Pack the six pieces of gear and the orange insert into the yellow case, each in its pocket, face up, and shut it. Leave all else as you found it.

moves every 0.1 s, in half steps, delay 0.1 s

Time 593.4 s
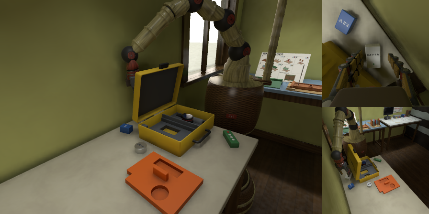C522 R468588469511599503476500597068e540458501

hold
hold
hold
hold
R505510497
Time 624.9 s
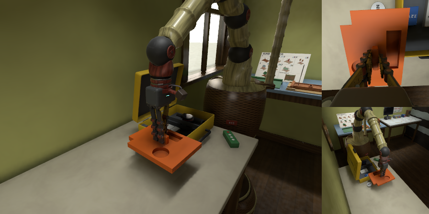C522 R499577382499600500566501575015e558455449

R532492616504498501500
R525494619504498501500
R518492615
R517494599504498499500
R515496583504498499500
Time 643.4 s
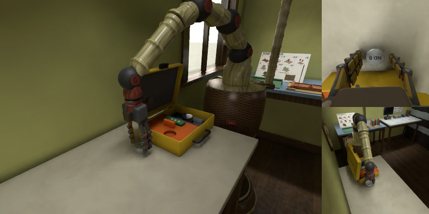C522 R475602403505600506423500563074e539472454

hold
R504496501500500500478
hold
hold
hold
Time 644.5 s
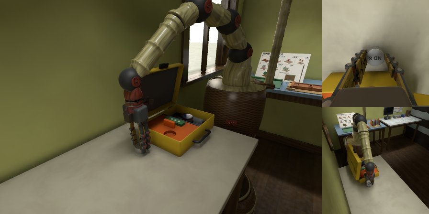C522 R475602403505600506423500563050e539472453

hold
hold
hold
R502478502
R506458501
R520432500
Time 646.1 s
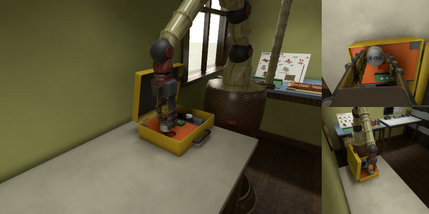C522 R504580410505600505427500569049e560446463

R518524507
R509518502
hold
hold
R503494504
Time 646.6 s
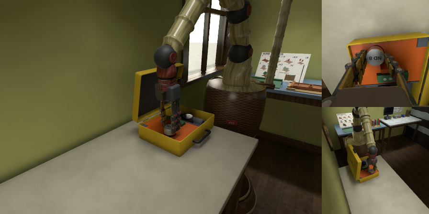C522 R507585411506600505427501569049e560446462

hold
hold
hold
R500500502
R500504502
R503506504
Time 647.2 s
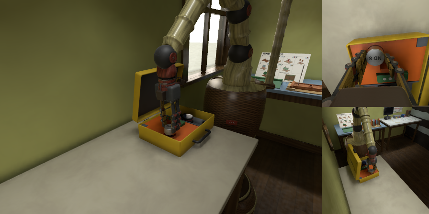C522 R507585411506600505427501569049e560446462

R502506502
R502506502
R502506502
R502506502
R502506502
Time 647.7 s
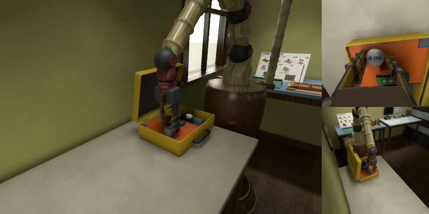C522 R507587411506600505427501569049e559448462

R502508502
R502508502
hold
hold
hold
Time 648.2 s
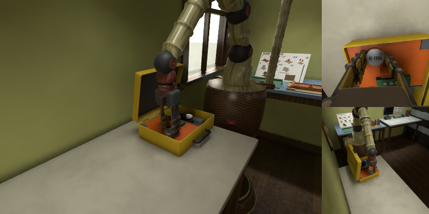C522 R506590411505600505427501569049e558449461

hold
hold
R502496502500500500510
hold
hold
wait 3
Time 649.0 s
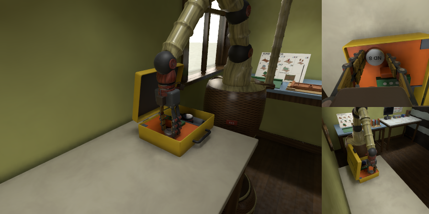C522 R506590411506600505427501569060e558449461

R502488500
R502474500
R503450504500500502500
R504430509501500504500
R506410519504498507500
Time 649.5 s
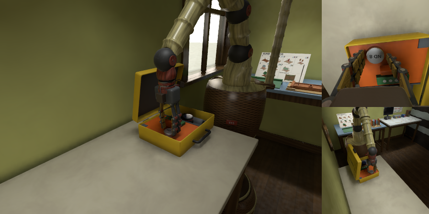C522 R506586411505600505427500569060e560447462

R509402531508496511500
R509396541511496514480
R511396545514496518500
R511394545514496519500
R513394542514496519500
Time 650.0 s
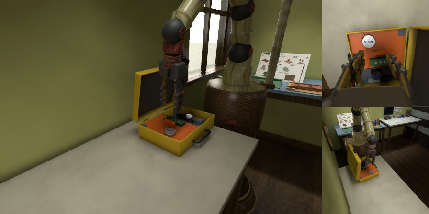C522 R508562419495599511426489566059e573433472

R513396542514496519500
R513396544514496519500
R512396547514496518500
R511398551512496518500
R507410552511496514500
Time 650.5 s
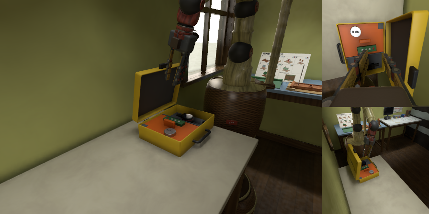C522 R511536430477595521427469562040e588422485

R500424549508498511500
R491440547508500507500
R487454546
R484466548502500502500
R482474549
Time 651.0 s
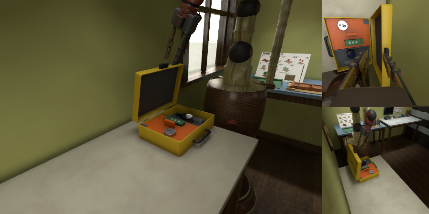C522 R510519442469591526429460558040e598417496

R484488542
R492508528
R497516513
R501510504
hold
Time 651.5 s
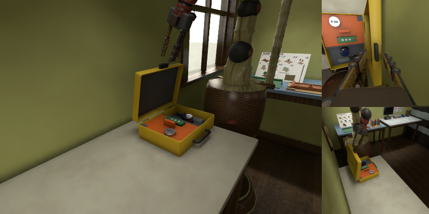C522 R507518450469591526429459558040e599417499

hold
hold
hold
hold
R495510505500500500483
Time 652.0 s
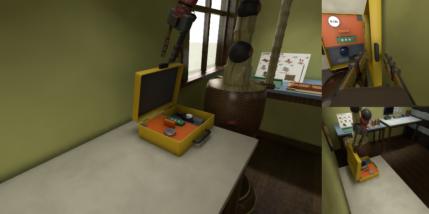C522 R507518450468591526429459558040e599417499

R489524508
R488534513
R490534510
R504528501500500502486
R522520487500500502490
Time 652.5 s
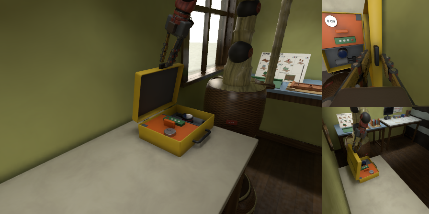C522 R504525451469591526429459558027e596418497

R544516468503500505500
R558518455506500509500
R565524450511500514500
R567530449516500519500
R565538452519500523500
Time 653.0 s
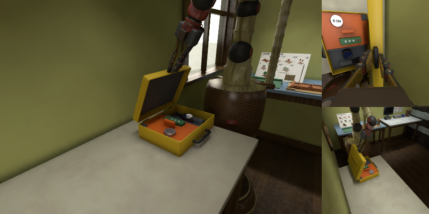C522 R514530443463588530432452556017e598419493

R562544452521500524500
R556550458522500526500
R555554458522500526500
R551560463522500526500
R548564463522500526500
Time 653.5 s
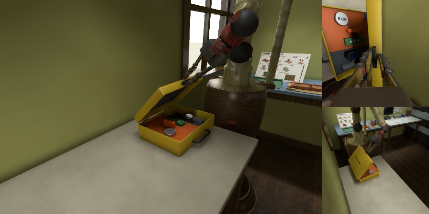C522 R529542431445570545446429545017e598427474

R544570468522500526500
R539570471519500525500
R536574476519500525500
R530578479522498526500
R527582482522498526500
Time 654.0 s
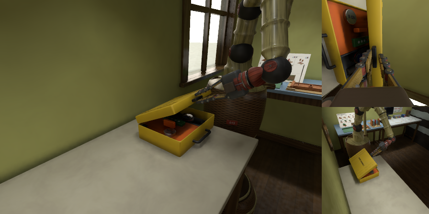C522 R541560422432546557465411530017e600446446

R521582485522500526500
R514578491519500525500
R511572494519498521500
R506554499513498516500
R502538502509500512500
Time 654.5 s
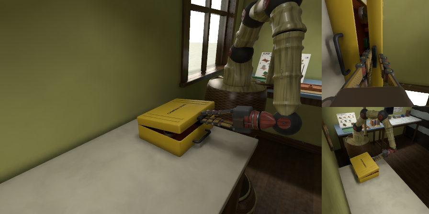C522 R546581417424519563486402512017e604475423

R500524502506500507500
R499520504505500505500
R498516502505500505500
R498514502505500505500
R498508502
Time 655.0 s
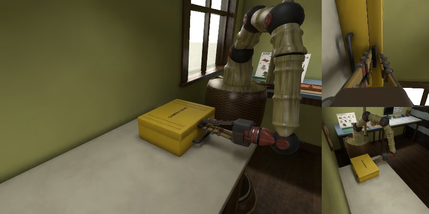C522 R547589417423508564494400506017e604488418

hold
R499500504
hold
R499500504500500500500
R506498499500500500518
R516498490
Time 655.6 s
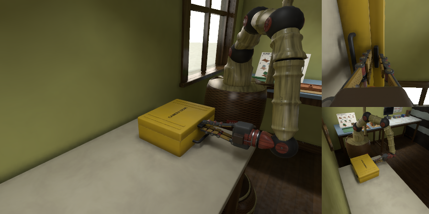C522 R547590416423506563495400504018e604491417

R530496477
R539494469497500496500
R542476465492500489540
R539452469484500481540
R530424475475500470540
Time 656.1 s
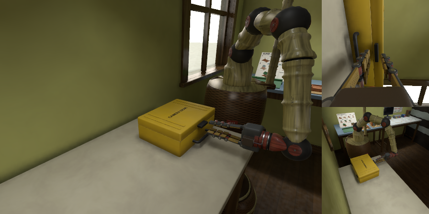C522 R555589410423509563493400506033e610490416

R516408490470502463540
R505400497467502460540
R500400500467502462540
R500410498473502469540
R500430498483502479540
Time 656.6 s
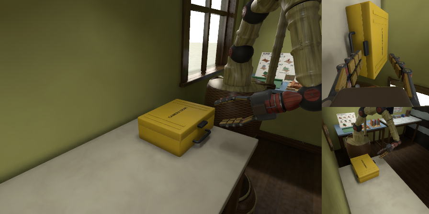C522 R559568407431546556465411529078e610455435

R500456500491500488540
R498480500497500495536
hold
hold
R499496504
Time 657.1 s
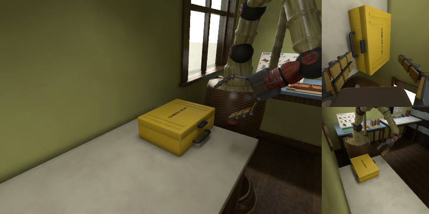C522 R559558407437558552455418536122e608444445

hold
hold
hold
R497496505
hold
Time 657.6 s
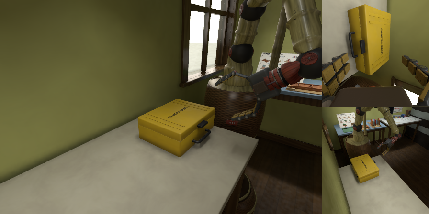C522 R559558407437558552455418536131e609444445

hold
R499498504
hold
hold
hold
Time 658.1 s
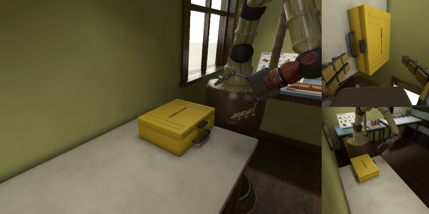C522 R559558407437558552455418536131e608444446

hold
hold
hold
hold
hold
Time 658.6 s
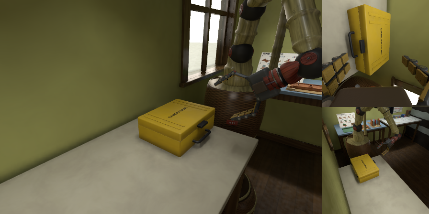C522 R559558407437557552456418536131e608444446

done
